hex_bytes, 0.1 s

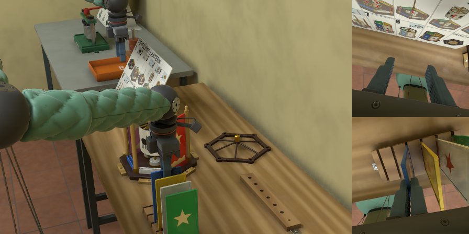R -58 744 1221, 0 100 0, 34 0 -94, 4. L -235 647 1923, 0 100 0, 33 0 -94, 50. Base. Camera 920, -2 43 90, 100 4 0

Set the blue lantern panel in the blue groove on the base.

8017FE7E8800800800FFC8008008008008008008AE800800800
